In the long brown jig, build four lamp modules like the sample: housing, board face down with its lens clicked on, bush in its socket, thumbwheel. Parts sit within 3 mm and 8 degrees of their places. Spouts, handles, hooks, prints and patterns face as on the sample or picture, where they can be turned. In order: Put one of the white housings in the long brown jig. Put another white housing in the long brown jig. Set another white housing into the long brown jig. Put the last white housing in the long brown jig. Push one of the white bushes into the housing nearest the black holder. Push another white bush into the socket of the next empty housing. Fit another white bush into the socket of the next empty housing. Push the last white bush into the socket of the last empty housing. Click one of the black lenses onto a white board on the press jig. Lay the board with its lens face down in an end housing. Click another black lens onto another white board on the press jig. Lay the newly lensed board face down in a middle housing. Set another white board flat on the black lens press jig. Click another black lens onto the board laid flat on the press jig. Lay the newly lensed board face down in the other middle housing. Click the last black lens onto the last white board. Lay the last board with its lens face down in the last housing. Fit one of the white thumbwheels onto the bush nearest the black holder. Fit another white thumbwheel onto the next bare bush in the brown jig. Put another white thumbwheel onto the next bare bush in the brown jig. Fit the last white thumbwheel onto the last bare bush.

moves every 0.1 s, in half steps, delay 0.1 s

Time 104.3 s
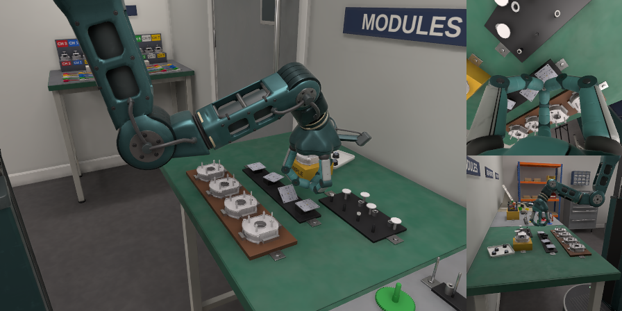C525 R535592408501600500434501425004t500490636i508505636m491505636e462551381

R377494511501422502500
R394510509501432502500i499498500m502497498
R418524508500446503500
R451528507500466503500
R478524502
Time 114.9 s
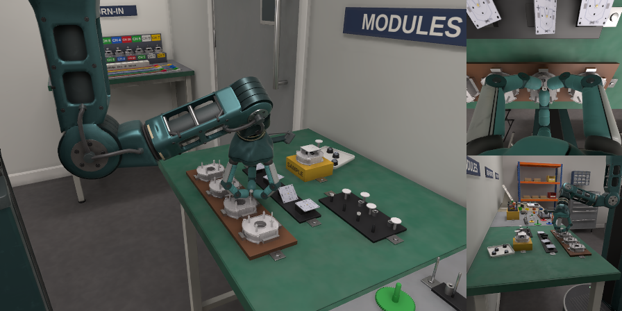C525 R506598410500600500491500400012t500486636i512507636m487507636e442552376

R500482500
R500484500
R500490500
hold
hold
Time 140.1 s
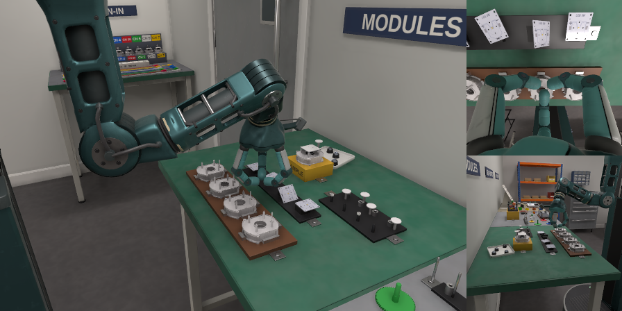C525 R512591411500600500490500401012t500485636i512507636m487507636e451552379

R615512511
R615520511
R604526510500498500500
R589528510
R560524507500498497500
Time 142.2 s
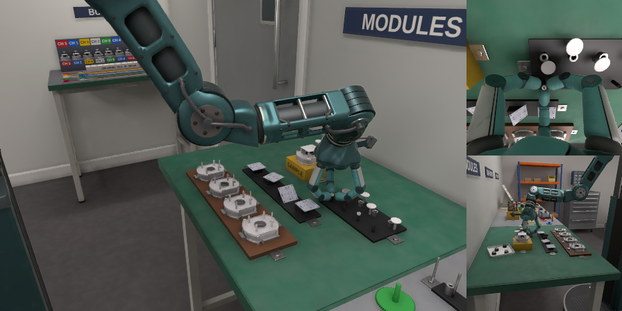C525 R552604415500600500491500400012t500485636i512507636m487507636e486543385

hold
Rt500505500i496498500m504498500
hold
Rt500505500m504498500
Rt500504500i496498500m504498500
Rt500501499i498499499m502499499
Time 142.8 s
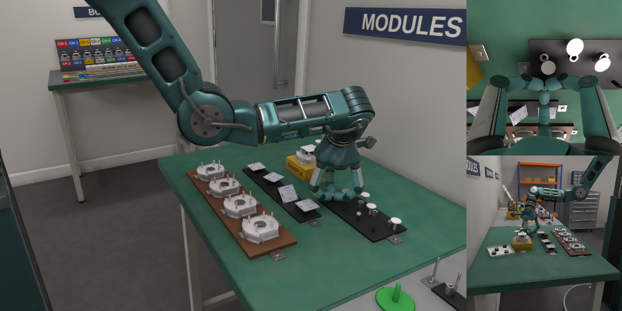C525 R552604415500600500491500400005t500489636i510505636m490506637e486543385

Rt500501498i497498497m503498497
hold
hold
hold
R500496500i498499499
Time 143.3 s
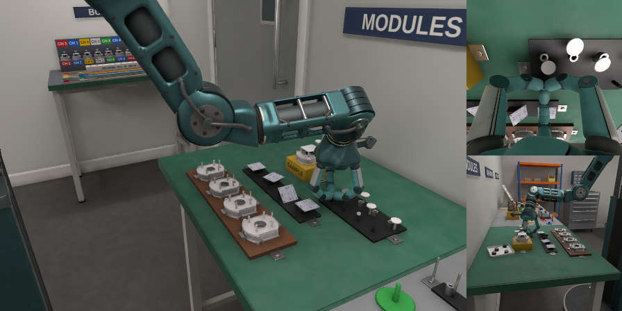C525 R552604415500600500491500400004t500489636i508505635m491505636e486543385

R498488501
R490474503
R477464506500502500500
R452458514500504500500
R424458521500506500500
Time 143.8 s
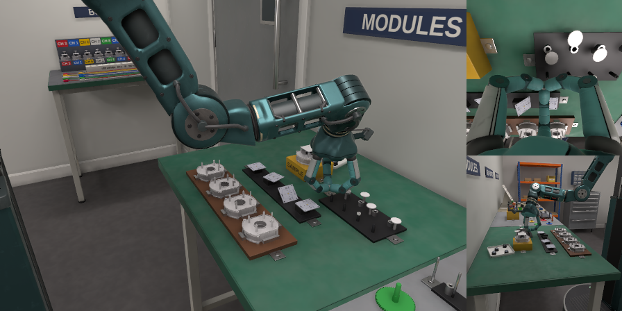C525 R549598416500600500490500401004t500489636i509505636m491505636e483544385

R402464526
R390472530498504501500
R384482533
R384490533
R386496531501498502500
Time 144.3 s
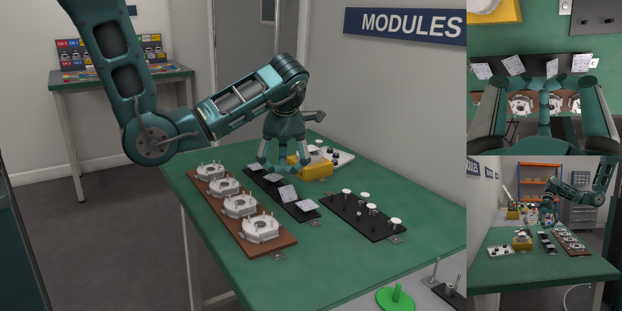C525 R522590424501600499486499401004t500489636i509505636m491505636e463550383

R392502529501496502500
R409516525501494502500
R431526520501494502500
R460528512
R485522504i499498499m501499499
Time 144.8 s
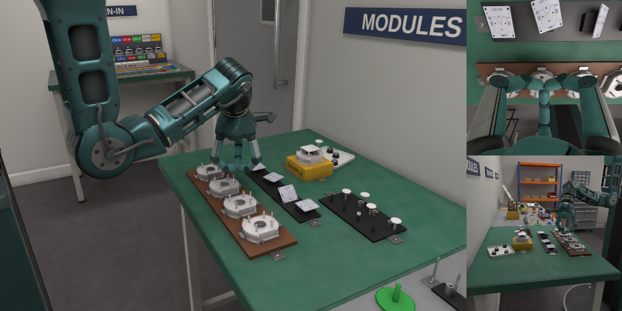C525 R498593430500600500490500400004t500489636i509505636m491505636e445552376

R498512501
R500504500
hold
hold
hold
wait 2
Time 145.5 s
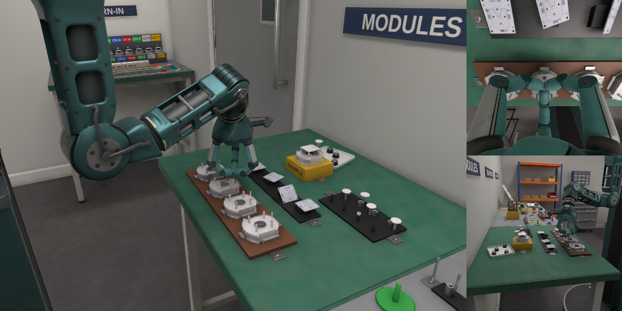C525 R497596430500600500490500400004t500489636i509505636m491505636e443552375

R500504500
R500508500
hold
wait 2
R499502498
hold
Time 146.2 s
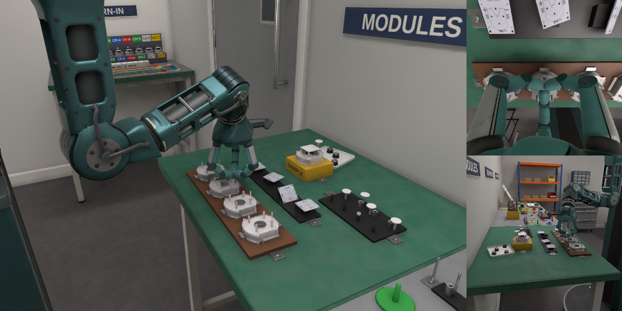C525 R497597430500600500490500400004t500489636i509505636m491505636e443552375

R500504500
R500504500
R500504500
R500504500
Rt500503498i499498499m501498499
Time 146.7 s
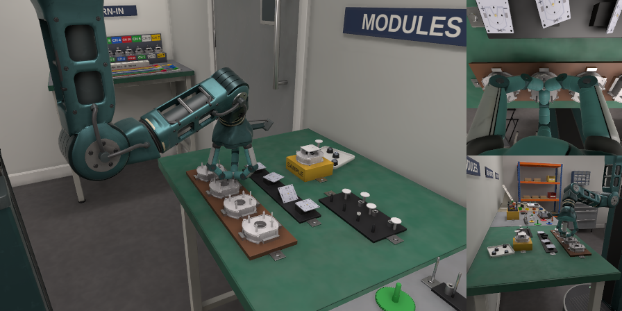C525 R497597430500600500490500400004t500489636i509505636m491505636e443552375

Ri499498499m501498499
Ri499498499m501498499
hold
Rt500501499i499498499m501498499
Ri500499500m500499500
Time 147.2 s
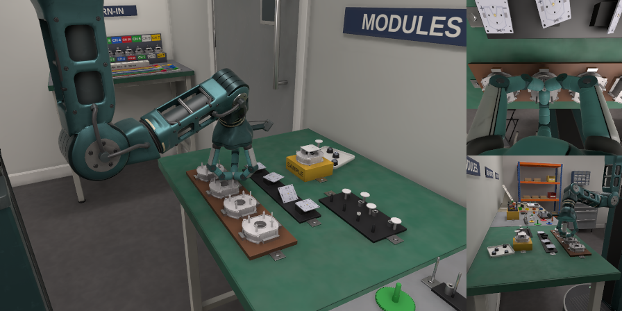C525 R497598430500600500490500400004t500490635i509505636m491505636e443552375

Rt500499500i501500500m499500500
Rt500499500i501501500m499501500
Rt500498500i502501500m498501500
Rt500497500i502501500m498501500
Rt500498500
Ri502501500
Rt500499500
hold
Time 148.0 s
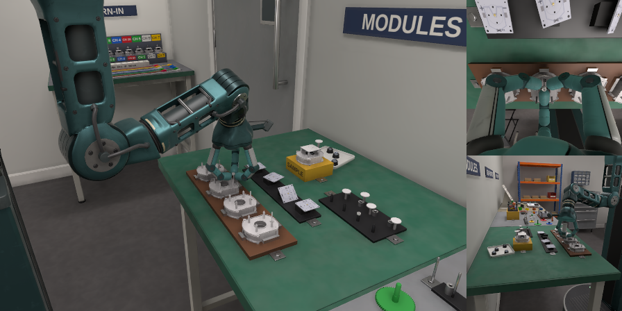C525 R497598430500600500490500400010t500486636i511507636m488507636e443552374

R500498500t500499501m499500500
R500492500
R500486500
R500482500
R500484500
R500490500
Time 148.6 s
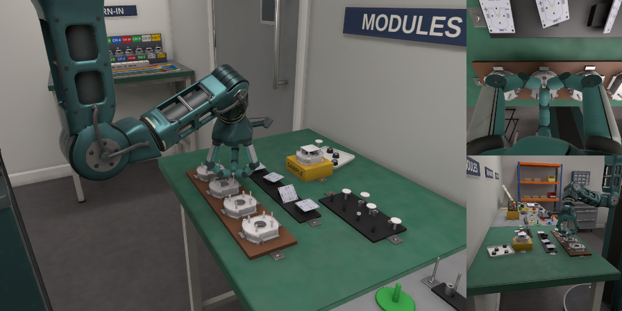C525 R497595430500600500490500400012t500485637i512507636m487507636e443552375

hold
hold
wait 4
R500498500t500505500i496498500m504498500
hold
Rt500505500m504498500
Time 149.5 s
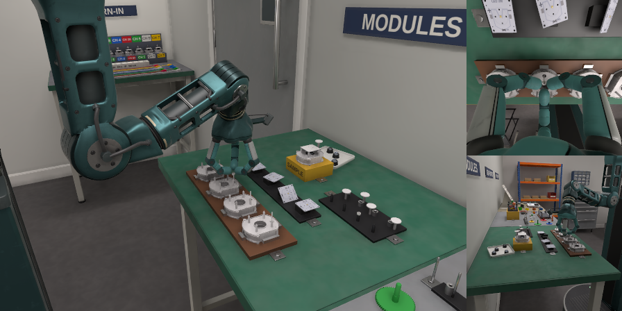C525 R497594430500600500490500400008t500488637i511506636m489506636e443552375

Rt500505500i496498500m504497500
Rt500505500i496498500m504498500
Rt500504500i496498500m504497500
Rt500502499i498499499m502499499
Rt500503498i498499498m503498498
Ri497499498
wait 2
R500502500
R500506500
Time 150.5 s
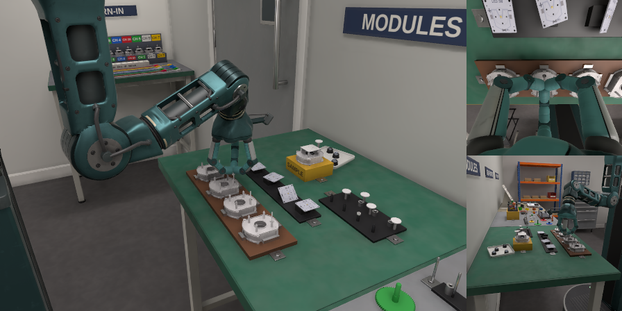C525 R497594430500600500490500400000t500493638i507504637m492504638e444552375

R500512500
R499516498
R497520497
R499528496
R499532496
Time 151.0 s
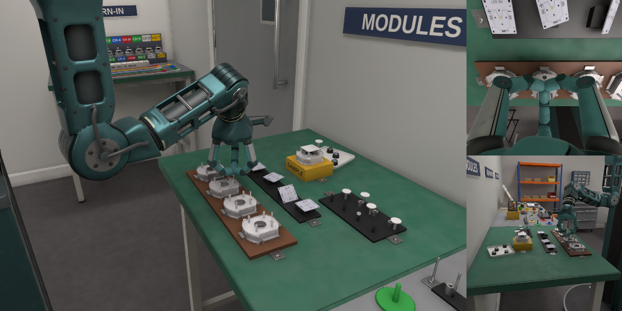C525 R497595430501600501490501400000t500493636i507504636m492505637e443552375

R496536495
R496532495
hold
hold
R496528495
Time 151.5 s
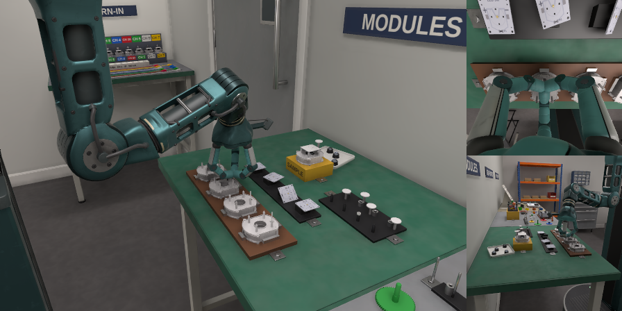C525 R497597430501600501490501400000t500494635i506504635m493504635e443552374

R496534495
R496540495
R496544495
hold
hold
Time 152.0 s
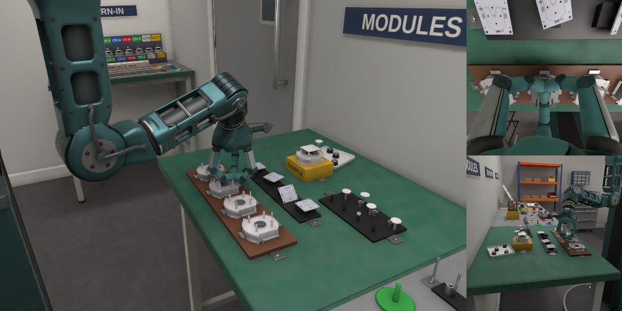C525 R497600431501600501490502400000t500494634i506504634m493504635e442552374

hold
R496532493
R496538493
R496538493
hold
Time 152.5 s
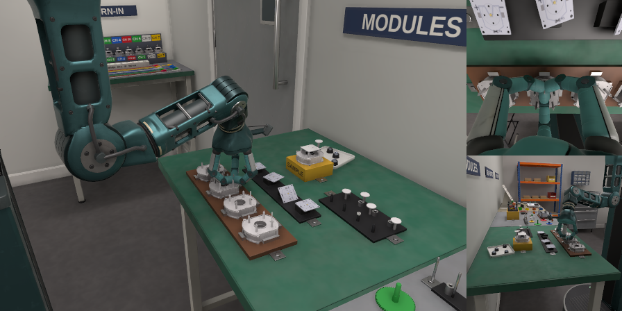C525 R497601431501600502490502401000t500494634i506504634m493504635e442552374

hold
R495528491
R495530491
hold
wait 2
R496516495t500501501i499499501m501499501
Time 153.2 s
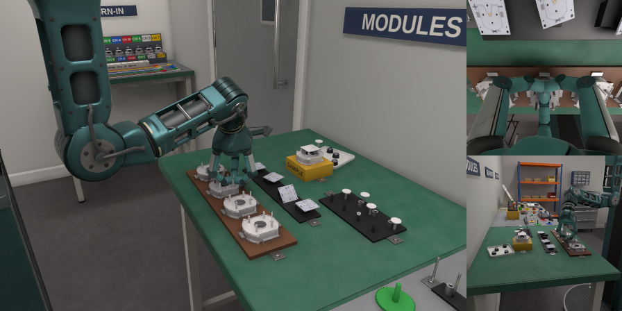C525 R497601430501600502490502401000t500494634i506504634m493504635e442552374

R497506497t500500501i499500500m501500500
R499500498t500499500i501500500m499500500
R500496500t500498500i502501500m498501500
Rt500497500i502501500m498501500
R500496500t500497499i503502499m498501499
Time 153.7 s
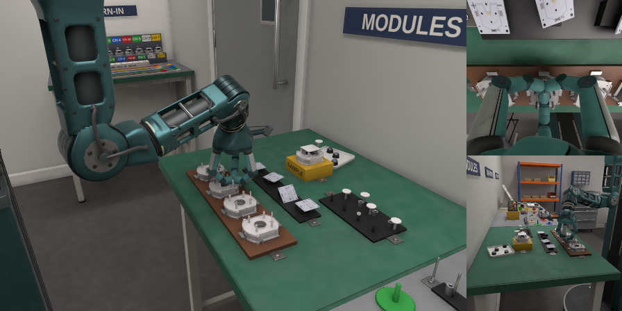C525 R497601430500600500490500400001t500492635i508505635m492505636e442552374

R500492500t500496500i503502500m497502500
R500484500t500496501i503502501
R501476502m497502501
R500474500t500498501
R500478500t500498501i501501501
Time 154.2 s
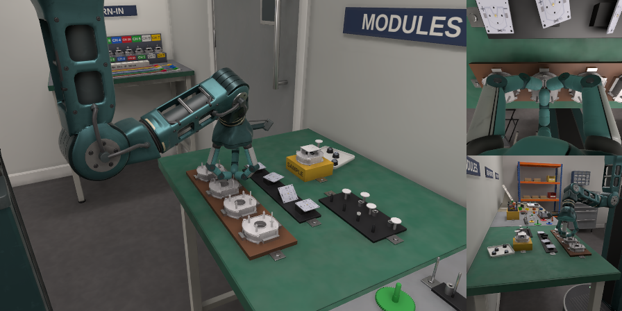C525 R497597430500600500490500400010t500487636i511507635m488507636e443552375

R500484500
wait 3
R500500500
hold
hold
R505494496
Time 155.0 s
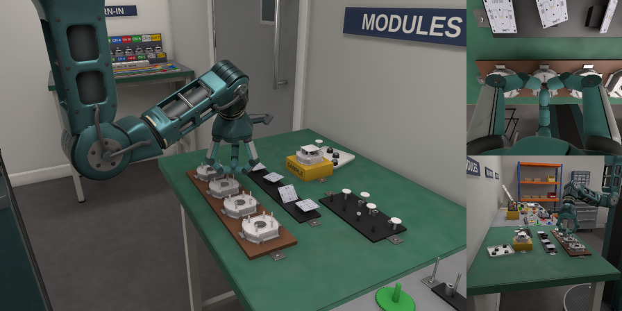C525 R497594430500600500490500400012t500485636i512507636m487507636e444552375

R514486491
R536482481500504500500
R560482469500506500500
R584488457500508500500
R600496449499508498500
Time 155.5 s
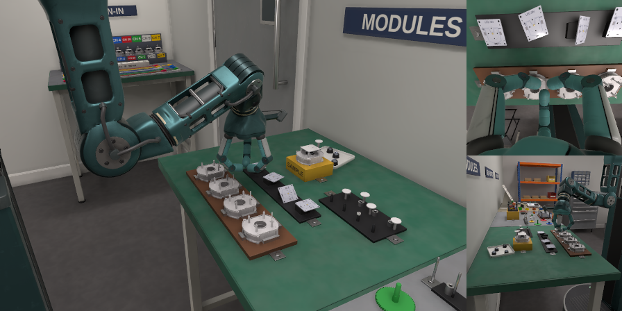C525 R506590425500600501487501401012t500485636i512507636m487507636e447552378

R605502445
R604506443498504501500
R604508443500502500500
R605510445499498498500
R605514445499494498500
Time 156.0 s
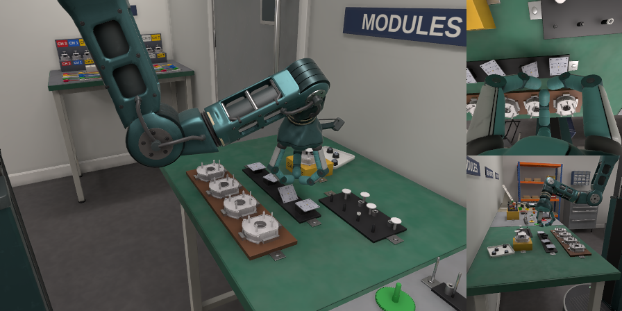C525 R534591411499600501484501401012t500485636i512507636m487507636e466550382

R601518446499494498500
R593522450499494498500
R581522457499492498500
R556520470
R530514483500496500500
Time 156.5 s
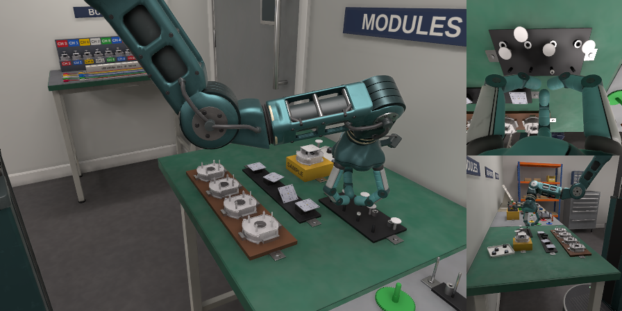C525 R558596398500600500490500401012t500485636i512507636m487507636e489541379

R512508493
hold
hold
hold
hold
hold
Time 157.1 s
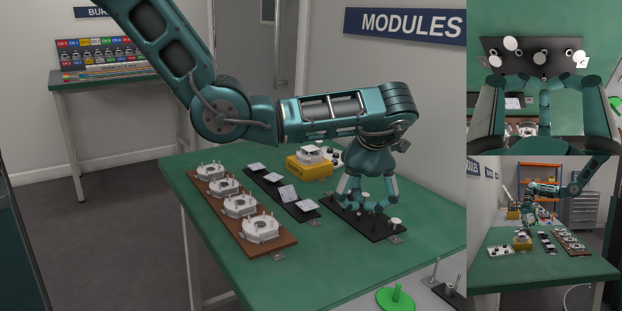C525 R561598396500600500491500400012t500485636i512507636m487507636e493539378

hold
R500506500
R501514502
R501522502
R501524502
R500522500
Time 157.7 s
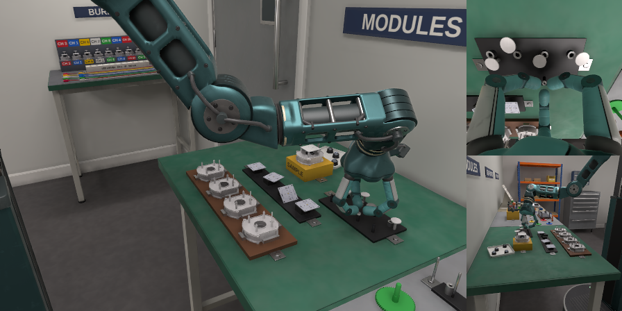C525 R561601397500600500491500400012t500485636i512507636m487507636e494538378

R500514500
hold
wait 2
Rt500505500i496498500m504498500
hold
Rt500505500i496498500m504498500
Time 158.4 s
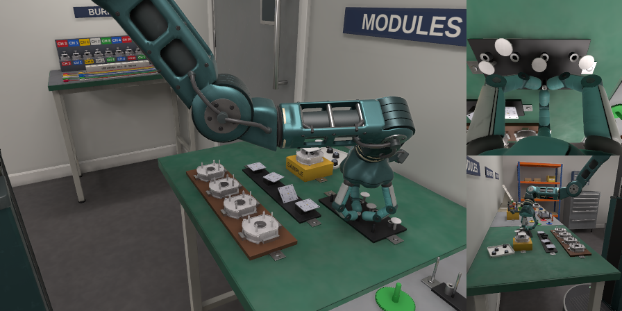C525 R561604397500600500491500400011t500486636i512507636m488507636e494538378

Rt500505500i496498500m504498500
Rt500501499i498499499m502499499
Rt500501498i497498497m503498497
hold
hold
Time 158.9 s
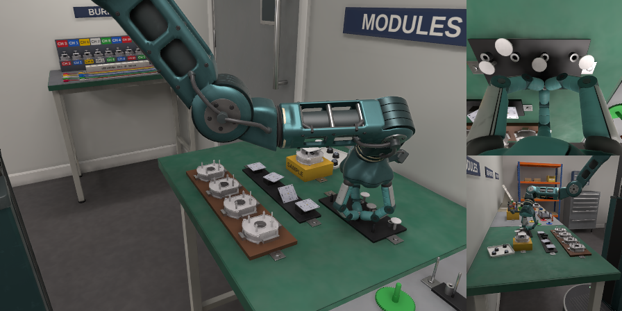C525 R561604397500600500491500400004t500490637i509505637m491505637e494538378

hold
R500496500
R498488501
R488474507500502500500
R474464519
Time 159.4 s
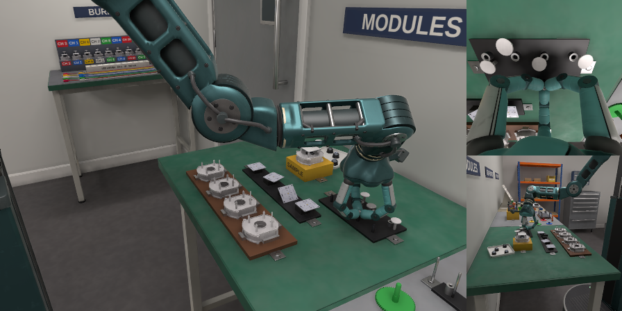C525 R561603397500600500491500400004t500490636i509505636m491505636e494538378

R449464539500506500500
R425468556500508500500
R406474569500508500500
R400478574500506500500
R399482575500504500500
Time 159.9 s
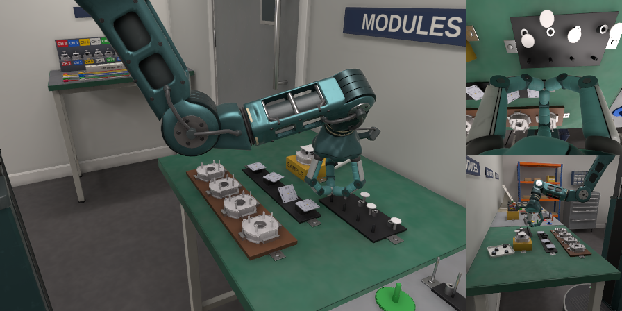C525 R546594408500600500486500401004t500490636i509505636m491505636e478546382

R399486575
R399490575
R399492575
R399494575501498502500
R397498576501494502500
